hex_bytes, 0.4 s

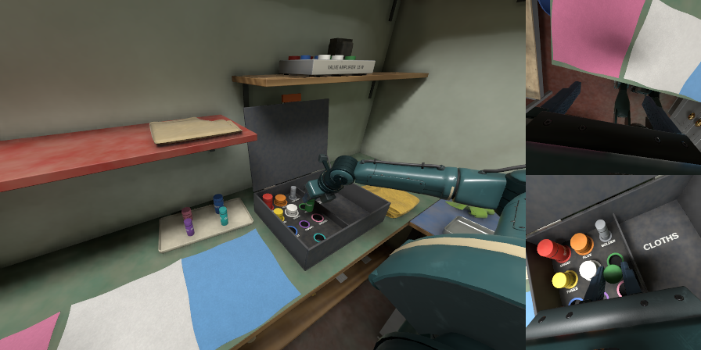R 167 406 539, -21 82 53, 93 0 36, 28. L -390 287 15, 0 100 0, 84 0 55, 110. Base. Head -33 30. Camera 497, 0 50 87, 100 0 0

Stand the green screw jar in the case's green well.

851804851800800800CA7800800800800800800000800800800800800
